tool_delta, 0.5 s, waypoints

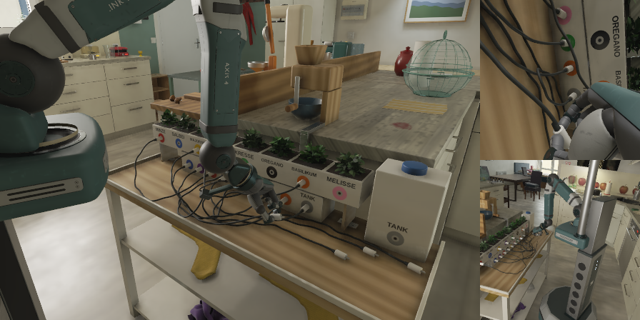R 86 431 642, 47 82 -32, 43 9 90, 2, tips 18 35 105, 18 58 107, 6 45 63. Base. Camera 504, 0 39 92, 100 1 0

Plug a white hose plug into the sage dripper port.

R532537382493501467498t503524484i506476480m500500500 B500500500
